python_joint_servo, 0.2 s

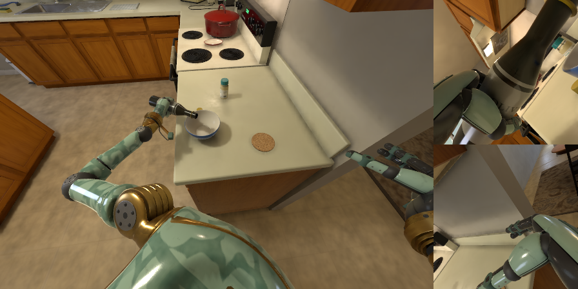R joints 166 57 56 143 69 54 -6, 377 -85 1215, 55 80 -25, 78 -59 -21, 81, tips 13 -10 103, 18 89 104, 3 90 105. L joints 125 121 49 108 -22 19 -92, 386 510 999, 67 37 -64, -62 -19 -76, 15, tips 11 -19 102, 18 -49 103, 7 -45 104. Torso joints 698. Camera 111 48 1428, 45 35 -82, 61 -79 0
right.servo_j([2.900, 0.997, 0.985, 2.491, 1.200, 0.944, -0.107])
right.gripper.move(0.081)
right.move_thumb(0.013, -0.010, 0.103)
right.move_index(0.018, 0.089, 0.104)
right.move_middle(0.003, 0.090, 0.105)
left.servo_j([2.180, 2.114, 0.851, 1.888, -0.392, 0.327, -1.605])
left.gripper.move(0.015)
left.move_thumb(0.011, -0.019, 0.102)
left.move_index(0.018, -0.049, 0.103)
left.move_middle(0.007, -0.045, 0.104)
torso.move(0.698)

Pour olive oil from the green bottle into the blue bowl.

right.servo_j([2.900, 0.999, 0.984, 2.493, 1.200, 0.944, -0.108])
left.servo_j([2.168, 2.110, 0.863, 1.901, -0.402, 0.340, -1.618])
left.gripper.move(0.000)
left.move_thumb(0.016, -0.051, 0.090)
left.move_index(0.017, -0.034, 0.097)
left.move_middle(0.005, -0.034, 0.098)
